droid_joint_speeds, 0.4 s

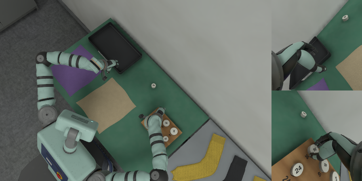R joints 136 69 -111 108 -117 57 -131, 633 -151 49, 0 0 -100, 98 20 0, 28, tips 13 20 104, 18 60 105, 3 60 105. L joints 119 86 -81 114 101 -83 84, 603 240 100, 0 0 -100, -100 0 0, 50, tips 13 -8 105, 18 -70 105, 3 -71 105. Torso joints 74. Base. Camera 284 -317 1555, 22 23 -95, 75 -66 1

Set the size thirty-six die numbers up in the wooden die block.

[-0.02, -0.01, 0.00, 0.01, -0.03, -0.01, 0.03, 0.84, 0.000, 0.000, 0.000, 0.000, 0.000, 0.000, 0.000, 0.000, 0.000, 0.00, 0.00, 0.00, 0.00, 0.00, 0.00, 0.00, 0.37, 0.000, 0.000, 0.000, 0.000, 0.000, 0.000, 0.000, 0.000, 0.000, 0.000, 0.000, 0.000, 0.000]
